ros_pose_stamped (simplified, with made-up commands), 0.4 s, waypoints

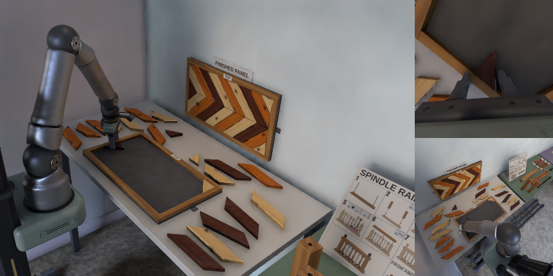R 419 205 30, 13 12 -98, -71 -68 -18, 53. Base. Camera -322 -1102 888, 62 62 -49, 73 -68 6
pose: {position: {x: 0.4185, y: 0.2053, z: 0.0296}, orientation: {x: -0.916, y: 0.392, z: -0.036, w: 0.080}}
gripper: {position: 0.0527}
base: {forward: 0.0000, left: 0.0000, turn_left: 0.000}

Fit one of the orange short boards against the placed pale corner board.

pose: {position: {x: 0.4197, y: 0.2123, z: 0.0473}, orientation: {x: -0.910, y: 0.406, z: -0.033, w: 0.076}}
